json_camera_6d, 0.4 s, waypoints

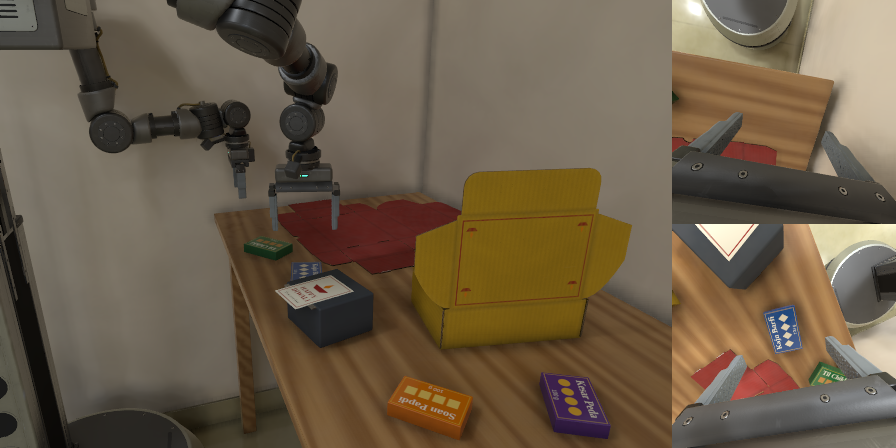R -63 -1 1018, 0 94 34, -100 2 -6, 110. L -273 -101 1411, 0 94 34, -28 -32 90, 110. Base. Camera 475, 0 -94 -34
{"right": {"position": [-0.063, -0.001, 1.018], "rotation": [0.060, 0.339, -0.939, -0.998, 0.020, -0.056], "gripper": 0.110}, "left": {"position": [-0.273, -0.101, 1.411], "rotation": [-0.959, 0.095, -0.268, -0.284, -0.324, 0.902], "gripper": 0.110}, "base": [0.000, 0.000, 0.000]}

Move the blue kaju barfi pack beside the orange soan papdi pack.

{"right": {"position": [-0.064, 0.051, 1.037], "rotation": [0.062, 0.339, -0.939, -0.998, 0.021, -0.058], "gripper": 0.110}, "left": {"position": [-0.273, -0.050, 1.430], "rotation": [-0.959, 0.095, -0.268, -0.284, -0.324, 0.902], "gripper": 0.110}, "base": [0.000, 0.000, 0.000]}
